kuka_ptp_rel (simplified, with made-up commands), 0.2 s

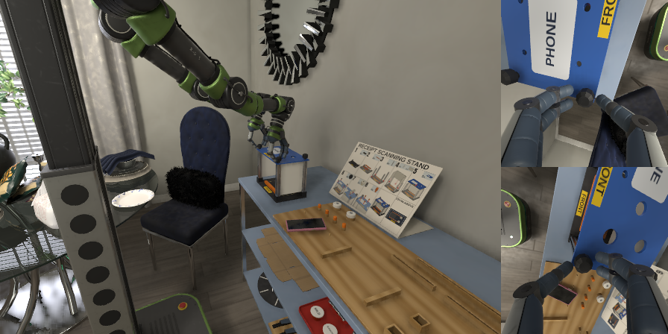R joints -21 45 40 4 -113 9, 651 3 235, 20 5 -98, 95 22 21, 33, tips 0 -26 146, 12 24 147, -12 24 147. L joints 2 46 39 -4 -113 -8, 693 249 234, 20 -2 -98, -98 9 -20, 33, tips 0 26 145, 12 -24 147, -12 -24 147. Torso joints 831. Base. Camera 21 -887 582, 45 83 -34, 88 -48 -2

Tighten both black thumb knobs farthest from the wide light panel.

R: PTP_REL {A1 -0.97, A2 -0.65, A3 1.20, A4 -11.67, A5 3.09, A6 -24.83}
R: GRIP(32.7)
L: PTP_REL {A1 0.79, A2 -0.91, A3 1.71, A4 11.31, A5 3.17, A6 25.08}
L: GRIP(32.8)
